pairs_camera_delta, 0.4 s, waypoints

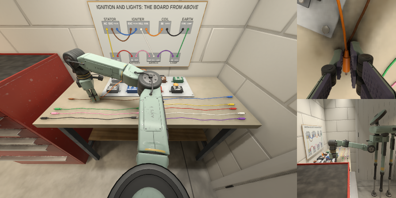R -334 -8 620, 0 73 68, 39 63 -67, 11. Base. Head 0 43. Camera 437, 0 -73 -68

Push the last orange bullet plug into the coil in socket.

position x=+9 y=-38 z=-28 rotation rx=+0.2 ry=+0.2 rz=-0.2 grip=-11 | base forward=+0 left=+0 turn_left=+0.0 | head pan=+0.2 tilt=+0.0
